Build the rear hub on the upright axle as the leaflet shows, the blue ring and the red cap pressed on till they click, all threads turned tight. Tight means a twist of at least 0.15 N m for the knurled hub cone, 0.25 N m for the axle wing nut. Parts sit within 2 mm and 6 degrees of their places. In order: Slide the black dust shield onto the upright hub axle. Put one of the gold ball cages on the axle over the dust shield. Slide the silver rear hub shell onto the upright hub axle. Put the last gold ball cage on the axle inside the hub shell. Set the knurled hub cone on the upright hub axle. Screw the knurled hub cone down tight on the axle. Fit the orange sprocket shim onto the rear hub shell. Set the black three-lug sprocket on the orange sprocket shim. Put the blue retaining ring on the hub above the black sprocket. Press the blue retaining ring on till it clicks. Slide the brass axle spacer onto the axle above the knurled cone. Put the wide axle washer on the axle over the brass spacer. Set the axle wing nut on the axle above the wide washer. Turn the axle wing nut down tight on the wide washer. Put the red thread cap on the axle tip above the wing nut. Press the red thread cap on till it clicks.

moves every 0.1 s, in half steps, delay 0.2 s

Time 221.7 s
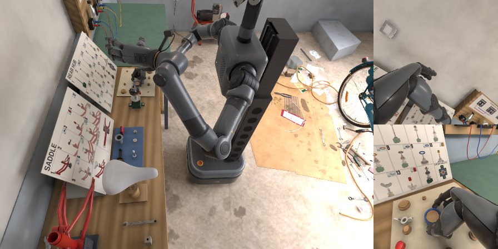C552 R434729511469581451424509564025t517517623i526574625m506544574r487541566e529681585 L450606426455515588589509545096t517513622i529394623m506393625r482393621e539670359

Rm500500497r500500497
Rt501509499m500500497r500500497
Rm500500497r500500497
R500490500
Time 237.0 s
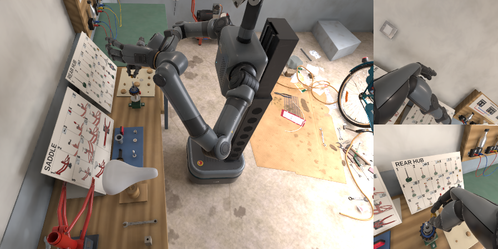C552 R439682475477582448421515560001t516535624i525560625m506545565r486543557e501668566 L450605425455515588589509545096t517513622i529394623m506393625r482393621e539670359

R503504488
R504508476
R504508472
R504508476
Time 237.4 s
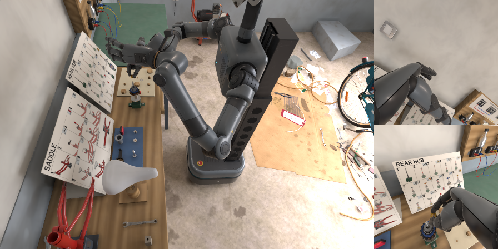C552 R440683473476582448421515560001t517535624i525560625m506545565r486543557e500669564 L450605426455515588589509545096t517513622i529394623m506393625r482393621e539670359

R501508486
R500508494
R502514500
R502522500e504502506
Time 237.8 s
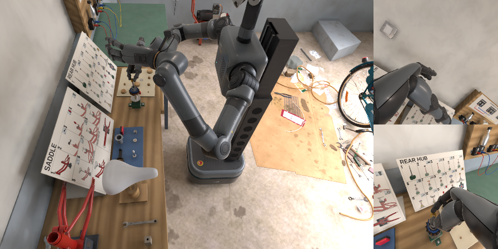C552 R440685469476582448421515560001t517535624i525560625m506545565r486543557e499670561 L450605425455515588589509545096t517513622i529394623m506393625r482393621e539670359

R500532500
R500536502
R500534502
R500526500
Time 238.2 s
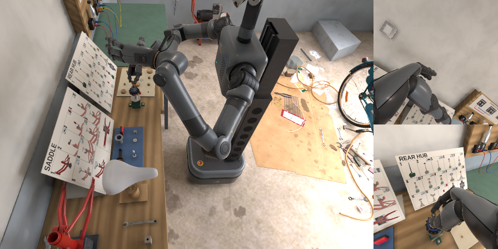C552 R440690469476582448421515560001t517535624i525560625m506545565r486543557e500672562 L450605426455515588589509545096t517513622i529394623m506393625r482393621e539670359

hold
R502504500
hold
hold
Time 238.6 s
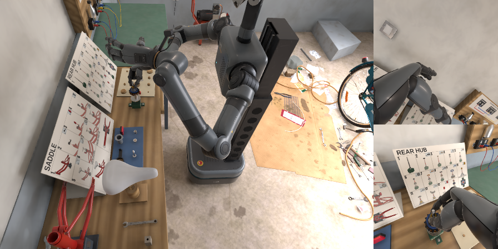C552 R440694469476582448421516560001t517535624i525560625m506545565r486543557e501673562 L450605426455515588589509545096t517513622i529394623m506393625r482393621e539670359

R500500500
R500500500502500500500t501502499i500501500
Rt500487502i501515502m500499503r500499502
Rt499468502i503532502m500499507r500499505
Rt500460500i503536500m500499508r500497507
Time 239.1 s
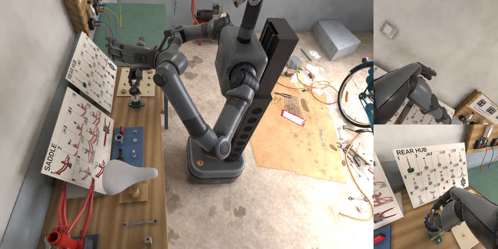C552 R440695469476582448421515560003t517534624i525562625m506545565r486543557e501673562 L450605426455515588589509545096t517513622i529394623m506393625r482393621e539670359

Rt501468497i503528497m500500507r500498507
Rt501480495i502516496r500499505
R500500500r500500503
hold
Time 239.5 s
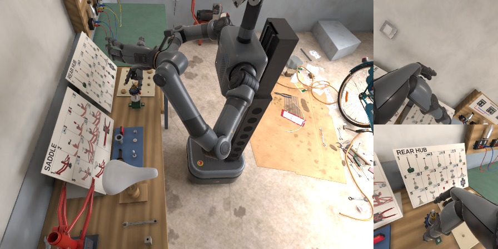C552 R440695469476582448421515560061t517494624i528601625m506544574r487540565e501673562 L450605426455515588589509545096t517513622i529394623m506393625r482393621e539670359

hold
R509498513500498500500t500511502i500496501
R516500525502496500500t500516500i499490500
R515508541508492499500t500518495i499490500
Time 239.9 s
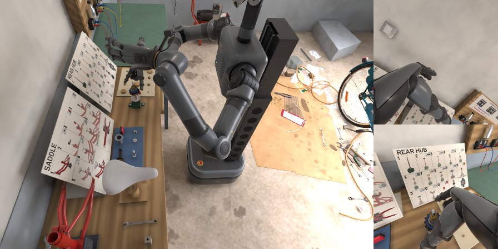C552 R440695469477582448421515560069t517488622i529603625m506544575r487540567e502673563 L450605425455515588589509545096t517513622i529394623m506393625r482393621e539670359

R510518555512488497500t500514489i499492498e524484548
R503530568516484497500t500513486i500492492e532478559
R498538576520480498500t500511490i500488486e537476561
R496544582520478496500t500510495i500489486e540476557
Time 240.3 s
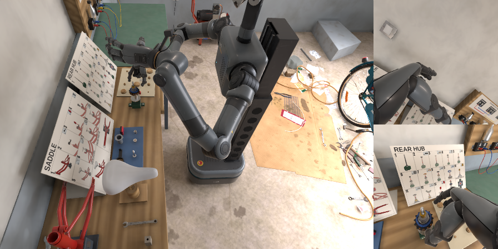C552 R443697479481586452417512555041t518510615i527590624m506544575r487540567e507670573 L450605426455515588589509545096t517513622i529394623m506393625r482393621e539670359

R494546584520478496500t500503498i500490491e540474553
R492550584522478496500t500503499i500496498e539476547
R490552581522478496500t500507498i500496498m500500499r500500499e535476539
R488552577520480496500t500501500i500498499m500500501r500500501e532478533
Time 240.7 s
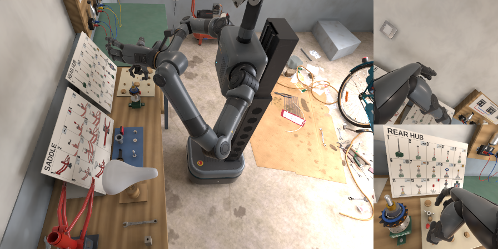C552 R442707497490593464409506542023t518520608i527575609m506544575r487540567e516665585 L450605426455515588589509545096t517513622i529394623m506393625r482393621e538670359

R488550575518480497500t500501500i500495498m500499500r500501500e528480526
R491544565518482497500t500505499i499490497m500500498r500500498
R494540558516484497500t500498500i500499500m500501500r500500499
R495534544512488497500t500505499i499496499m500500499r500500499
